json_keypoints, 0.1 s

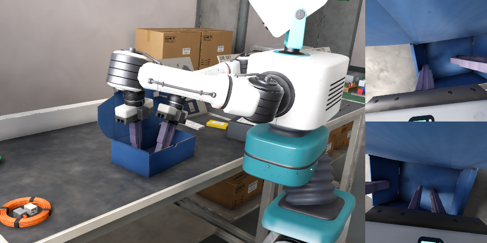R 473 31 820, 3 36 -93, -4 -93 -36, 25. L 478 162 863, 0 -11 -99, -5 -99 11, 0. Base. Camera -281 1076 1350, 52 -80 -30, -83 -56 7
{"right": {"points": [469.9, -12.1, 932.0, 473.9, 52.1, 828.2, 472.2, 10.0, 811.9]}, "left": {"points": [477.8, 174.5, 982.7, 477.2, 151.6, 864.5, 478.1, 171.4, 862.3]}, "base": [0.0, 0.0, 0.000]}

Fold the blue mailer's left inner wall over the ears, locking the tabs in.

{"right": {"points": [469.6, -13.2, 916.1, 472.9, 50.9, 812.1, 471.0, 7.6, 795.7]}, "left": {"points": [479.2, 177.5, 979.6, 478.7, 161.7, 860.2, 479.6, 181.8, 859.2]}}
